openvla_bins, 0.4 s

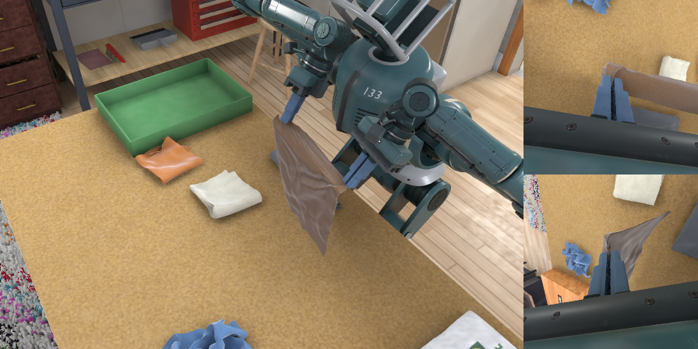R 58 -130 1117, -43 80 41, 50 -17 85, 3. L 179 11 976, -50 71 49, -49 -70 52, 3. Base. Camera 999, 1 -73 -69

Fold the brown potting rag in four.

128 128 128 128 128 128 10 128 128 128 128 128 128 10 128 128 128
